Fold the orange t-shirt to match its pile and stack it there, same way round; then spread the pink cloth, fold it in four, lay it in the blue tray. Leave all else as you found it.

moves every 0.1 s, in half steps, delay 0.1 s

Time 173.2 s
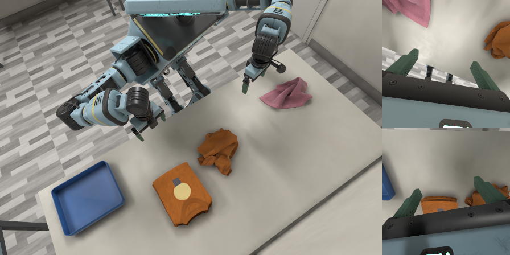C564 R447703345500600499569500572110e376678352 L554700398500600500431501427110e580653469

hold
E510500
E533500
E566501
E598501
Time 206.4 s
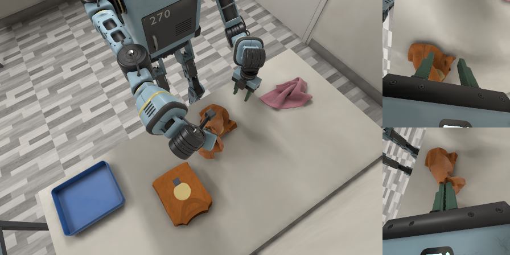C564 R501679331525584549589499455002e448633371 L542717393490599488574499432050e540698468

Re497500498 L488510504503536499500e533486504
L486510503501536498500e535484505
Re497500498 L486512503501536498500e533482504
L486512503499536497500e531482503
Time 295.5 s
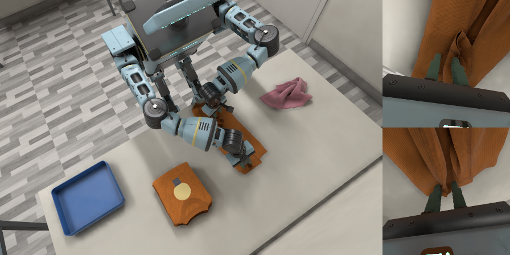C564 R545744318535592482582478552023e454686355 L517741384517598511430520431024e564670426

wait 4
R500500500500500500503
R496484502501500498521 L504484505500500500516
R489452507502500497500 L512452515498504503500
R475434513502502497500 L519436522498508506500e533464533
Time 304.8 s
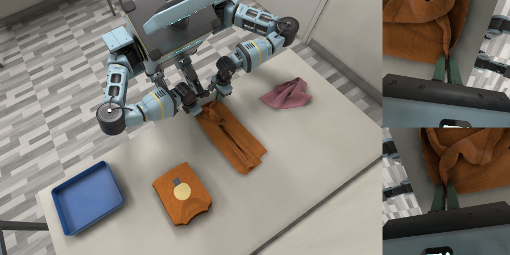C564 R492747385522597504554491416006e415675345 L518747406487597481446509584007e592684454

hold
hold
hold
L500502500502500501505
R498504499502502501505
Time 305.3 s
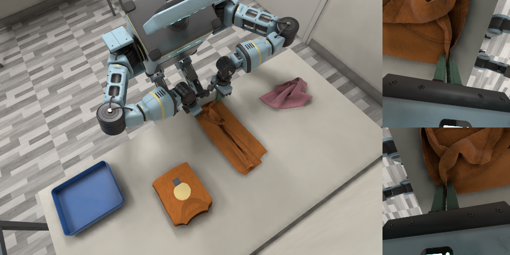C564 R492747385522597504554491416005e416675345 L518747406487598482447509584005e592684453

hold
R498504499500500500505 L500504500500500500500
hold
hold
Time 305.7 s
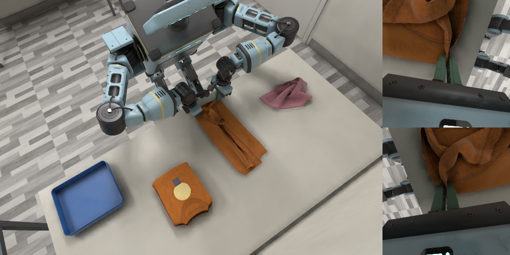C564 R492747385522597504554491416006e415675345 L518747406487598482447508584005e592684454

hold
R500480496501500503490 L502478497500500500490
R505454492e498466503 L505452492e501488503
R507442488e495460504 L507442488e499462502
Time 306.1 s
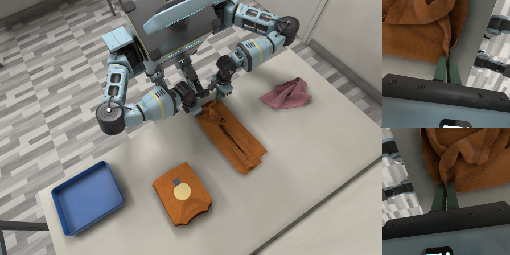C564 R492744384522598504554492416005e415674345 L518743405487597482447509584004e592683454

R510442488e494466506 L510444488e498454503
R512446481 L512444481e500462504
R517448477 L515448476
R519452474 L520452472
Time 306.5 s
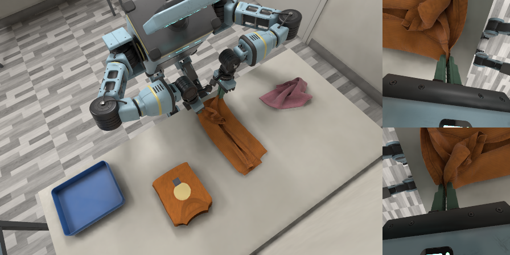C564 R495731381521598504554492416005e414667346 L521731402487597482447508584004e592675455

R521454471 L520452468
R523456467 L521456466
R524460466 L524460463
R526464462 L527464461
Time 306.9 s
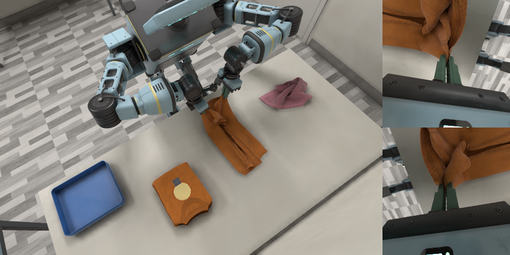C564 R499721374521598504554492416005e415663347 L525720395487598482447508584004e591671455

R527466461 L527466461
R528470459498500499500e514486504 L527470458e491484492
R530472457 L529472454
R531476455 L532476454
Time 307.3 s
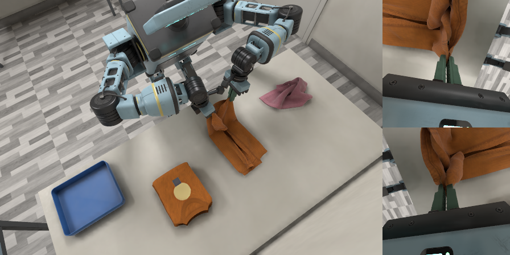C564 R505713365521598504554491416005e418661348 L531713386487598483447508584004e590668453

R533480455 L532480454
R533484452 L530484453
R533488452 L533488452
R533492452 L534492450e486494481
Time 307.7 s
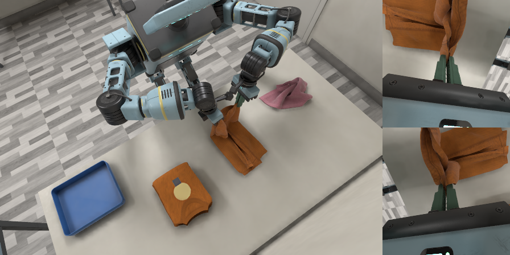C564 R512709355521598504554492416005e423660348 L538709376486598483447507584004e587667450

R534494453 L534494450497498498500
R536498451499500497500 L532498449
R534504450498500496500 L534504450497500498500
R534506450 L534506450497500498500
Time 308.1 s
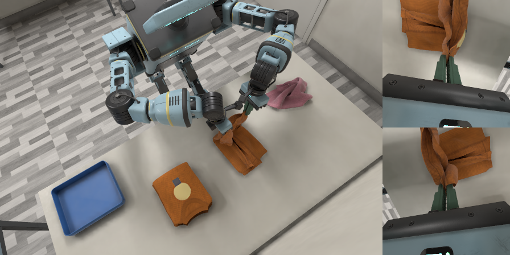C564 R520708344522597504554491416005e430662349 L546708365487597482447509584004e584667445

R534508450497502498500 L534508450495500497500
R533514452495502497500 L534514450495500497500
R533520452493500496500 L531520451495500497500
R532526454493500496500 L530524453495500497500e480506475
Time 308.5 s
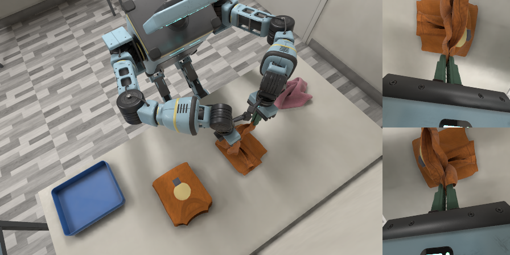C564 R527711333524597501553488416005e438664351 L553711354488597479447512584004e580669439

R531528455495500497500e537512512 L531528455493500496500
R530530460495500497500e535516513 L528530459493498496500
R529534462493502496500e532522509 L527534461493498496500
R525544464493502496500 L525542464495500497500
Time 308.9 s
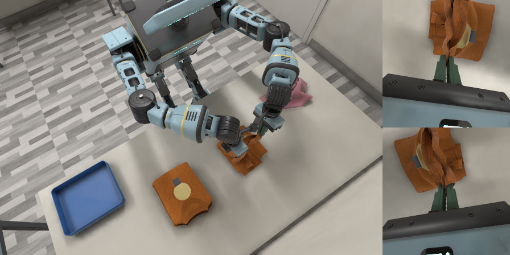C564 R533717324526597498553484417005e447668353 L559717344491597475447516583004e575672434

R521546466495500497500 L521546466495500497500
R518548471496500495500 L519548470493500496500
R518546476495500497500 L516546475493500496500
R511528486 L511528486
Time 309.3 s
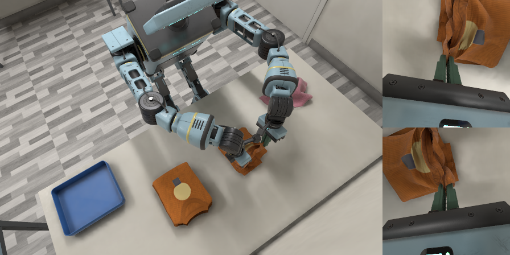C564 R538727317528596494553479418005e453675355 L564727337493596472448520583004e571678430

R503510495498500499500
hold
hold
hold
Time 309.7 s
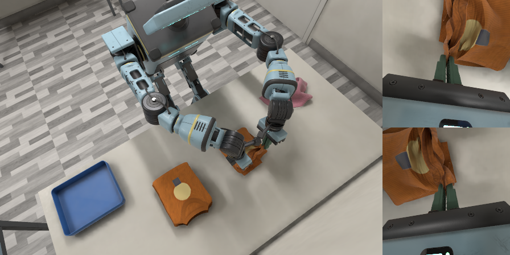C564 R538730316529596493553478418005e455677356 L565729336494595471448522583004e570680429

hold
R489478517502502501500 L488480516502500501500
R478458531505500503500 L475460532505500503500
R470448536507500504500 L471450538507500504500
R471452538507500504500 L470452536507500504500e515470517
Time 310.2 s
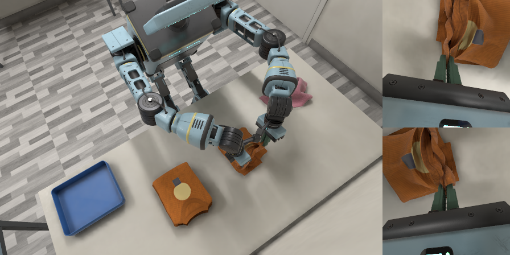C564 R536725319528596494553480418005e451674354 L563725339493596473448520583004e573678431

R470456540507500504500 L471456538507500504500e515466517
R469458545507500504500 L469460542507500504500
R468464546505500503500 L467464548505500503500
R467472548505500503500 L466472550505500503500
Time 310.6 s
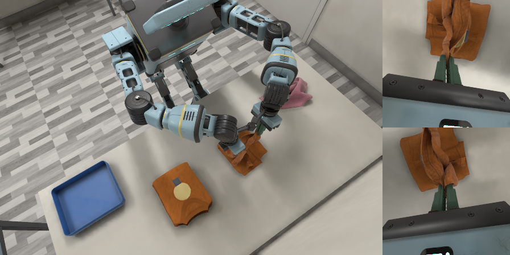C564 R530715328525597499553486417005e443667352 L556715348490597477447514584004e576671436

R465474551 L468474551
R464476553502500504500 L467478552503500502500
R464480553504500505500 L466482554505500503500
R466486554 L466486554e517486525
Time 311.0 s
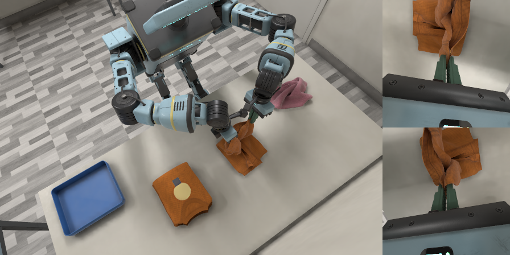C564 R522709339523597501553488416005e434663350 L549709359489597479447512584004e582669442

R464494553503500502500 L466494554503500502500e518486528
R464500553e464490496 L465502556
R464510553e464492496 L466510554
R467518552e469496497 L468516553
